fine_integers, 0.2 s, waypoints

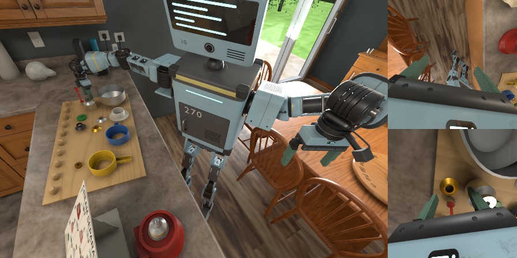R 96 -843 70, 5 5 -100, 26 96 6, 71. L 271 404 388, 0 0 -100, 49 -87 0, 110. Base. Camera 711 243 797, -66 -30 -69, -47 88 6
9566,-84289,6976,4152,30669,800,7078,27069,40389,38795,-30390,-7870,-61,11000,0,0,0

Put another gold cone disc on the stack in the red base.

9598,-84366,6825,4196,30772,826,7069,27118,40315,38757,-30395,-7686,-50,11000,-15,-62,-8
